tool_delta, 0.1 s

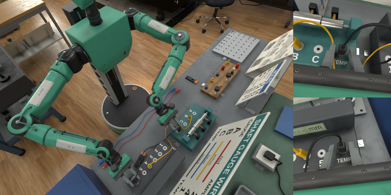R -154 832 95, 58 62 -53, -69 1 -73, 30. L 78 832 344, 58 61 -54, -69 1 -73, 30. Base. Camera 1726, -10 82 56, 99 11 0

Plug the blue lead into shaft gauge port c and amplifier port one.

R500500500 L500500499500500500500 B500500500
